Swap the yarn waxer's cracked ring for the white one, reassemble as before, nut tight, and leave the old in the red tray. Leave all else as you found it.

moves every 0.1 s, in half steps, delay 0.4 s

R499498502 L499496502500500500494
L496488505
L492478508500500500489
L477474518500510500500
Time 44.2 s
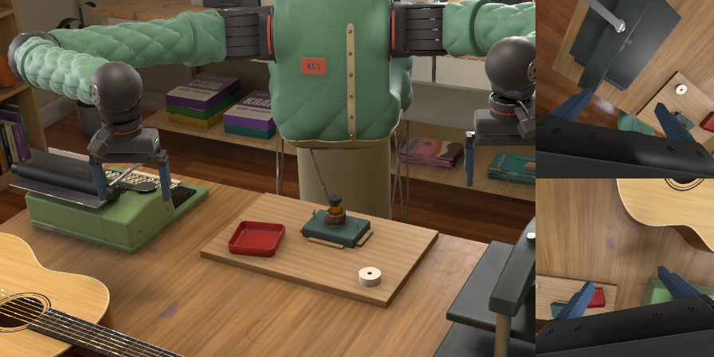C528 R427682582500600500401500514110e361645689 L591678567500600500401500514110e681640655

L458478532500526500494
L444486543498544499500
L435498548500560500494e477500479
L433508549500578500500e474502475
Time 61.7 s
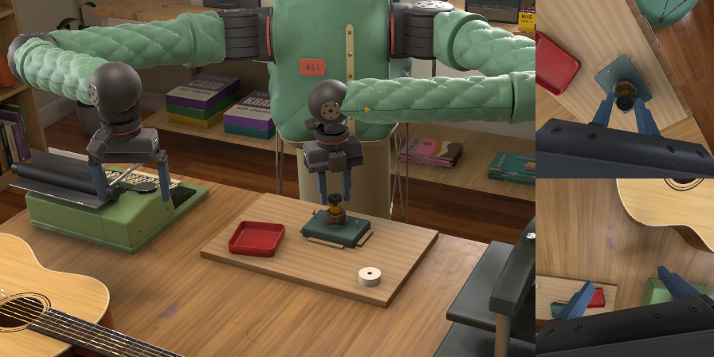C528 R426682582500600500401500514110e362645689 L520713622500600500600500510036e645660628

L503498503500564500500
L502496501500524500500
hold
L502498501500500500464
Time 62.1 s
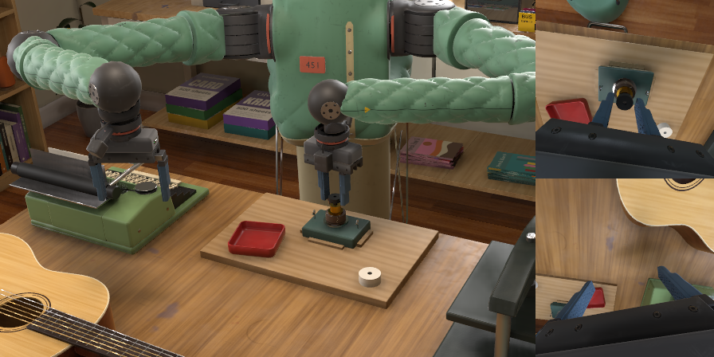C528 R426682582500600500401500514110e361644689 L520713622500600500566500425036e646663628

hold
hold
hold
hold
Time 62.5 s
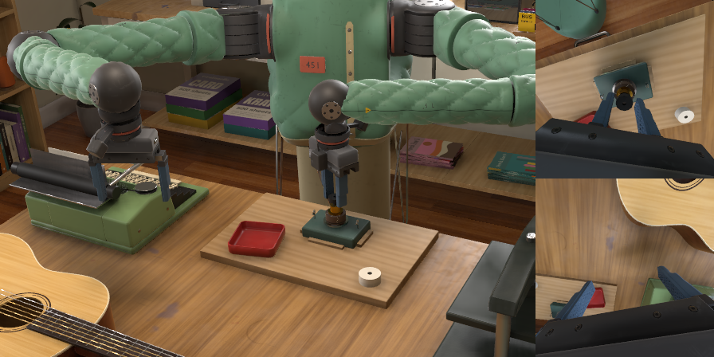C528 R426682582500600500401500514110e361644689 L520713622500600500550500414036e645663628

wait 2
L503496503500452500500
L503496503500406500500
L503496503500390500500e496502498
L501496503500388500500
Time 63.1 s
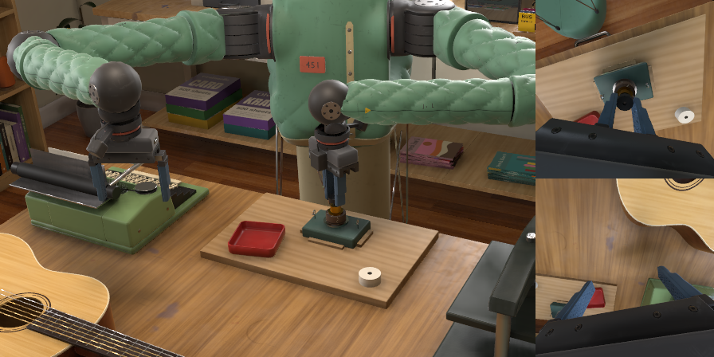C528 R426682582500600500401500514110e361644689 L520713622500600500550500414026e645663628

L501496503500388500500e495500498
L501496503500388500500
L501496503500388500500e495500498
L501496503500388500500
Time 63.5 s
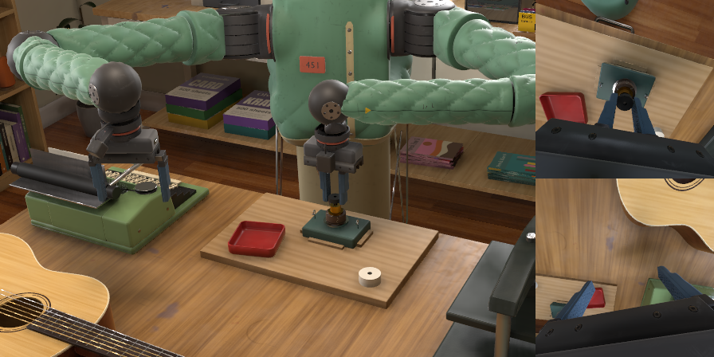C528 R426682582500600500401500514110e361644689 L520713622500600500596500472026e645663628

L501496503500388500500e496494498
L501496503500386500500
L501496503500390500500
L501496503500388500500
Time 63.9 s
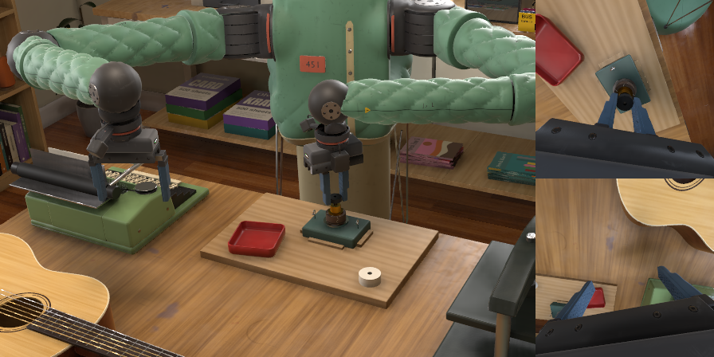C528 R426682582500600500401500514110e361644689 L520713622500600500590500543026e645662628

L501496503500390500500e496496498
L502496501500388500500
L502496501500388500500
L502496501500388500500
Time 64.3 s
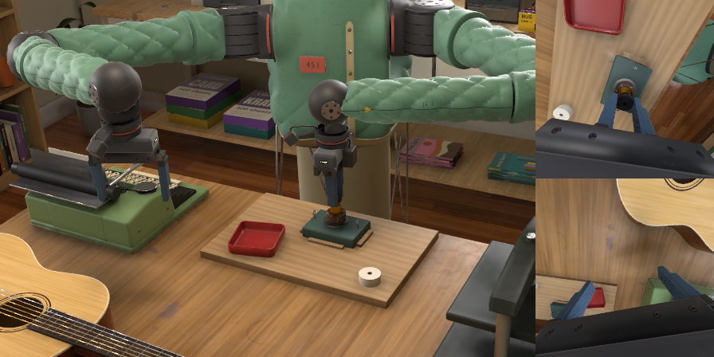C528 R426682582500600500401500514110e361644689 L520713622500600500528500596026e645660628

L502496501498390499500e495496498
L502496501498390499500
L502496501499388502500
L502496501499388502500e498500499
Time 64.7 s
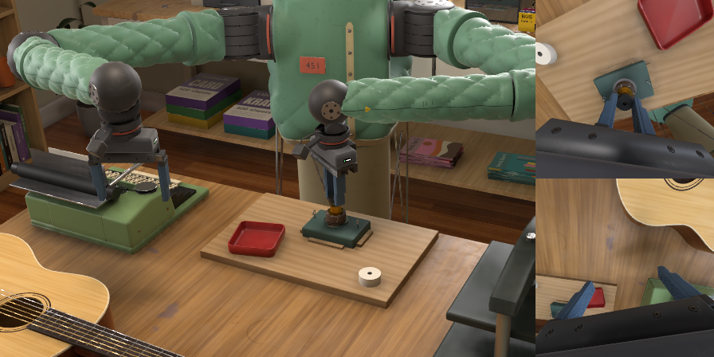C528 R426682582500600500401500514110e361645689 L520713622500600500439500579026e645659628

L502496501500390500500
L502496501500388500500e496494498
L502496501498388499500
L502496501498388499500
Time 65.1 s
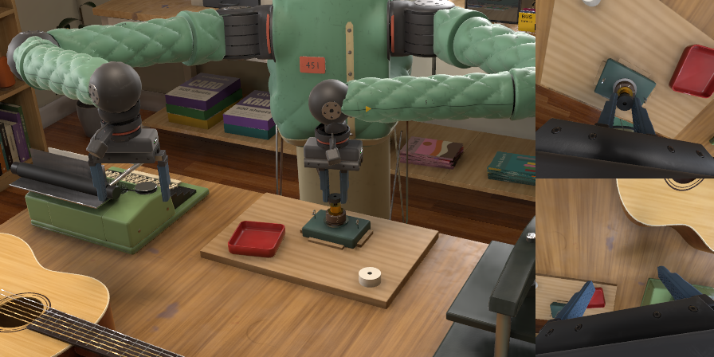C528 R426682582500600500401500514110e361644689 L520713622500600500400500508026e646658628

L502496501500390500500e496498498
L502496501500398500510
L502496501500436500500
hold
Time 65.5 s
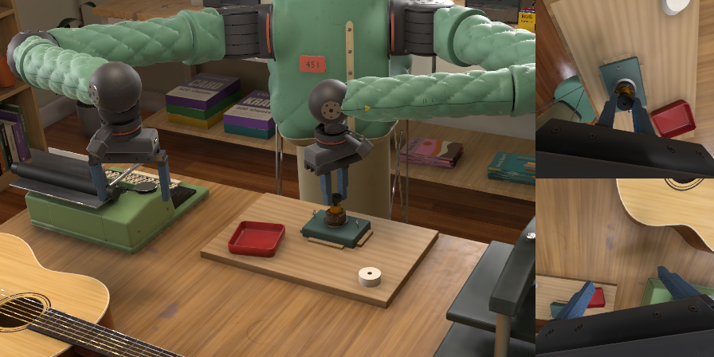C528 R426682582500600500401500514110e361644689 L520713622500600500428500431026e645656628

L503498503500496500500
L503498503500508500500
L502498501500546500500
L502498501500588500500e499508497
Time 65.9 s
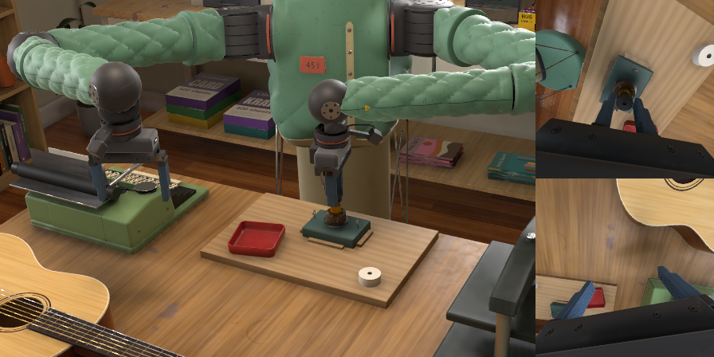C528 R426682582500600500401500514110e361645689 L520713622500600500469500405036e645655628

L501498503499608502500
L501496503499614502500
L504498502500610500500e495510498
L502496501500612500500
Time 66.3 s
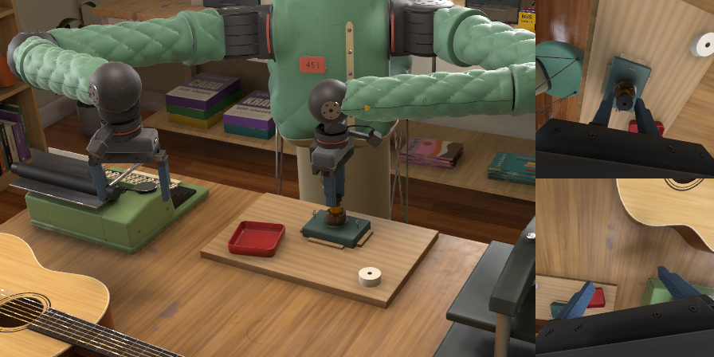C528 R426682582500600500401500514110e361644689 L520713622500600500449500414036e645655628

L501496503500610500500
L501498503500610500500
L502498501500610500500e493510497
L502498501500614500500
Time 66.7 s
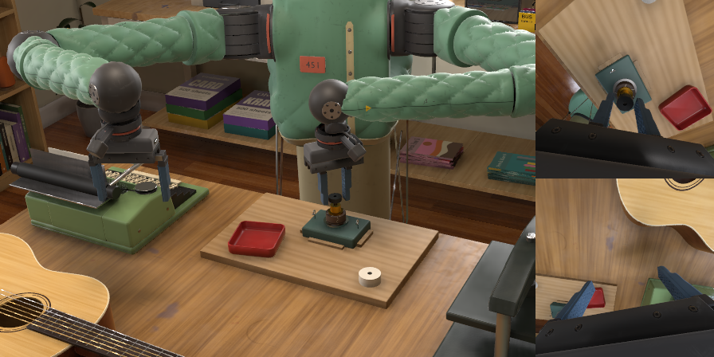C528 R426682582500600500401500514110e361644689 L520713622500600500400500492036e646657628

L501496503500610500500
L503498503500612500500e495508498
L504498502498612499500
L502498501498610499500
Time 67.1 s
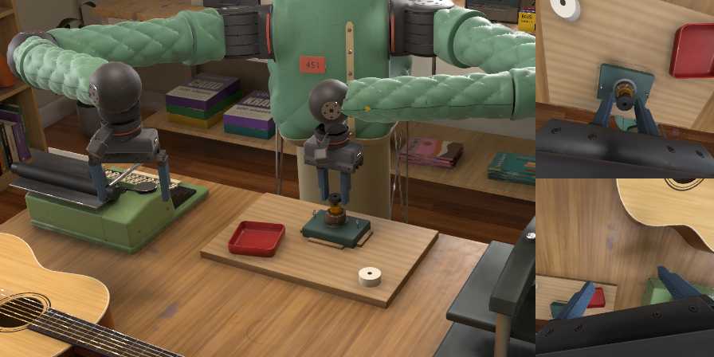C528 R426682582500600500401500514110e361644689 L520713622500600500427500568036e646658628

L502498501500612500500
L502496501500612500500e495510498
L501498503500610500500
L501498503500612500500e495506498
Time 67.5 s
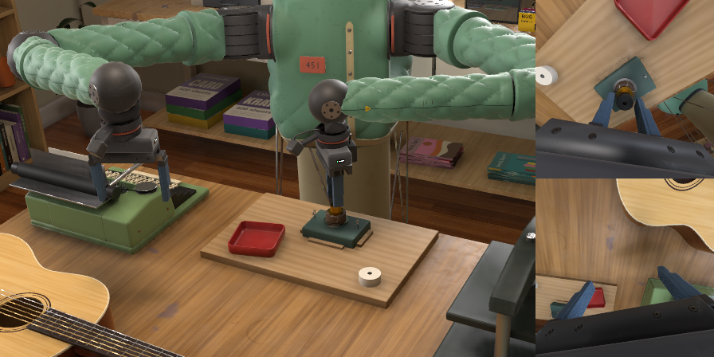C528 R426682582500600500401500514110e361645689 L520713622500600500502500600036e645660628

L502498501500610500500
L502496501500612500500
L503498503500612500500e495514498
L503498503500612500500
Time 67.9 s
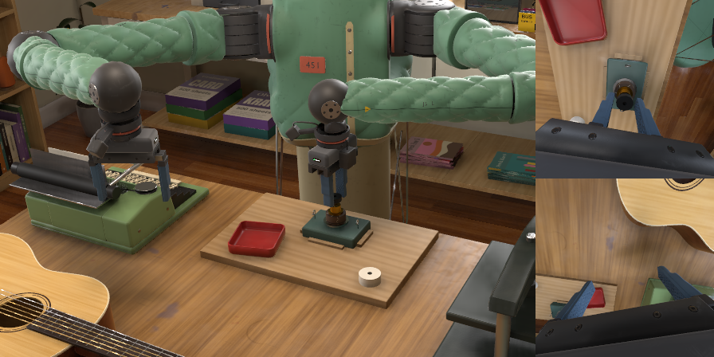C528 R426682582500600500401500514110e361644689 L520713622500600500568500573036e645661628

L502496501500612500500e495510498
L502498501500612500500
L502496501500612500500e496506498
L501498503500604500500
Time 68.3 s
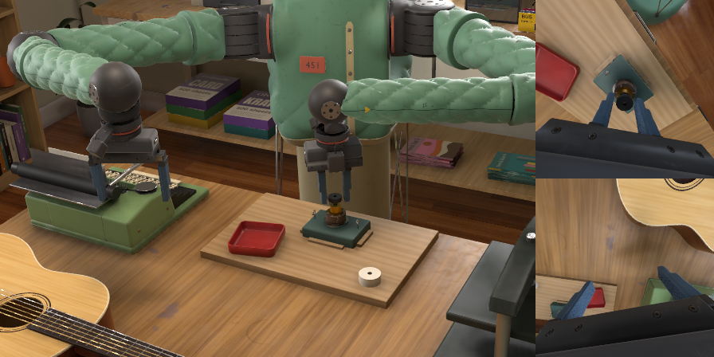C528 R426682582500600500401500514110e361644689 L520713622500600500599500488036e645662628

L501498503500566500500
L504498502500522500500
L502496501
L501496503500500500464
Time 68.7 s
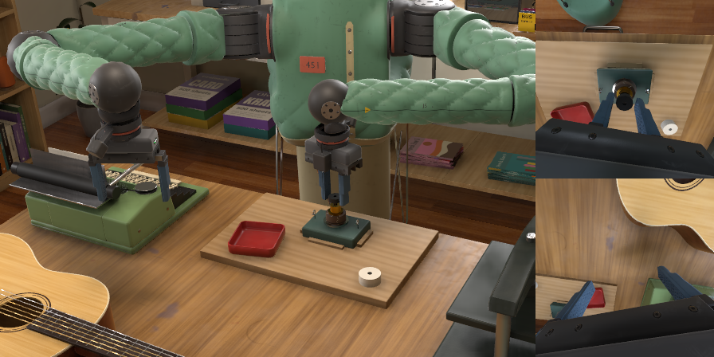C528 R426682582500600500401500514110e361644689 L520713622500600500566499425036e645663628

L501498503
hold
hold
hold
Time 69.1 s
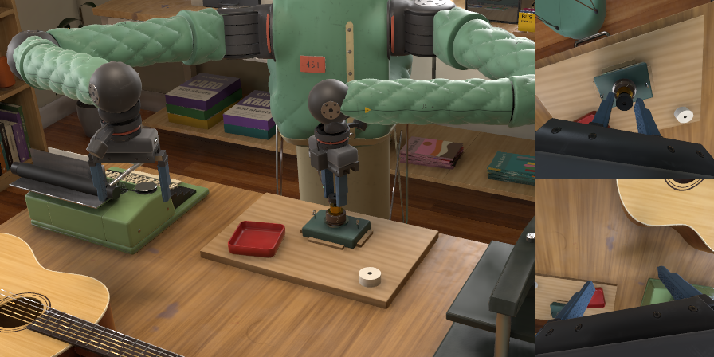C528 R426682582500600500401500514110e361644689 L520713622501600500550499414031e645663628

hold
L502498501499454502500
L502498501499406502500e498502499
L502498501500390500500
L502498501500388500500e496498498
L502498501499390502500
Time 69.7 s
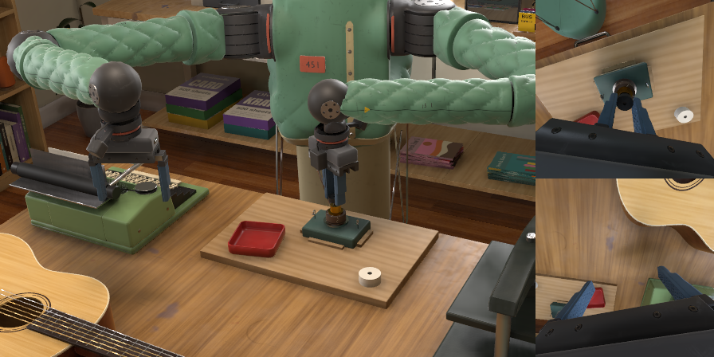C528 R426682582500600500401500514110e361644689 L520713622500600500562499421026e645663628

L502498501499390502500
L502498501500388500500e496498498
L502498501499386502500
L502498501497390501500
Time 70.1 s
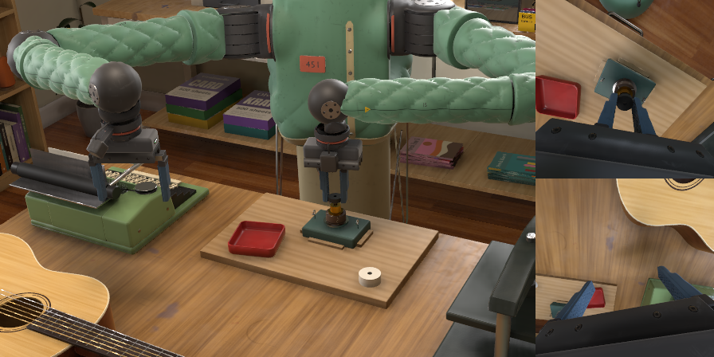C528 R426682582500600500401500514110e361645689 L520713622500600500600500492026e645662628

L502498501500390500500
L502498501500390500500e495498498
L502498501497388501500
L502498501498390499500
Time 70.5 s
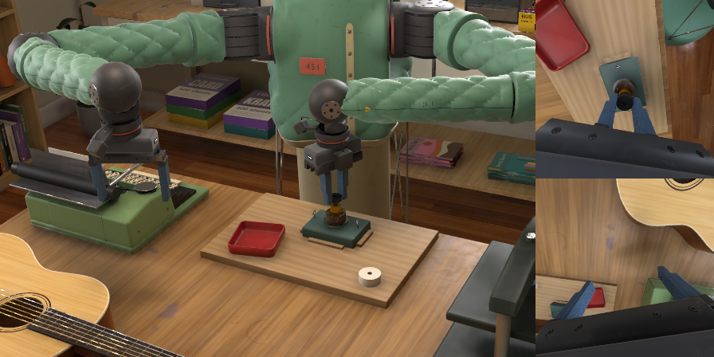C528 R426682582500600500401500514110e361645689 L520712622500600500572500569026e645661628

L502498501500386500500e496498498
L502498501499388502500
L502498501498388499500
L502498501500390500500e495502498
